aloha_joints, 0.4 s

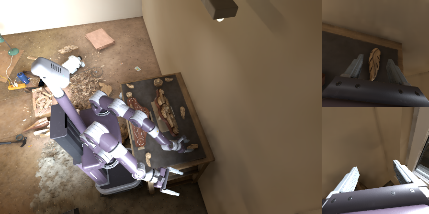R joints 48 -19 38 115 -51 -27 -134, 413 -466 1196, 82 -39 -41, -47 -87 -11, 94. L joints -44 79 -1 58 -87 36 -60, 617 -172 878, 79 5 -61, 7 -100 1, 64. Torso joints 737. Base. Camera 252 -675 2302, 15 52 -84, 97 -25 1
[-0.771, 1.385, -0.016, 1.011, -1.512, 0.625, -1.039, 0.68, 0.840, -0.333, 0.655, 2.004, -0.899, -0.464, -2.346, 1.00, 0.737, 0.000, 0.000, 0.000]

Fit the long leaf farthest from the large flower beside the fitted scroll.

[-0.744, 1.588, -0.087, 0.793, -1.408, 0.618, -1.193, 0.68, 0.842, -0.333, 0.654, 2.006, -0.900, -0.466, -2.345, 1.00, 0.737, 0.000, 0.000, 0.000]
